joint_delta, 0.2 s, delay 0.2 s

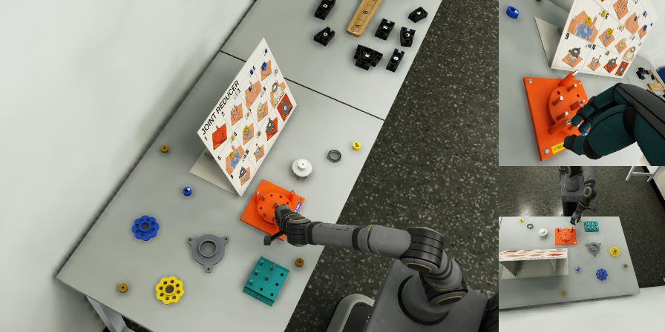R joints -37 22 -27 105 -35 44 90, 518 11 100, 0 0 -100, 58 -81 0, 14, tips 12 26 105, 18 53 105, 3 53 106. Torso joints 534. Base. Camera 342 688 1598, 20 -47 -86, -89 -46 4

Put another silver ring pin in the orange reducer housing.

R387489557508470533550501t500500500i500500500m500500500 B500500500
